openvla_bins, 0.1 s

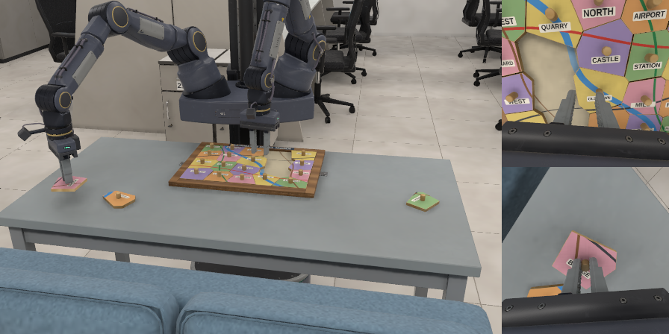R -501 29 1449, 2 92 40, -56 -32 76, 12. L 28 -53 1620, 2 91 41, -93 -14 35, 29. Base. Camera 1450, -2 -91 -41

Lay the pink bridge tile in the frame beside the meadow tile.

145 124 134 128 117 123 19 140 130 121 128 124 127 67 128 128 128
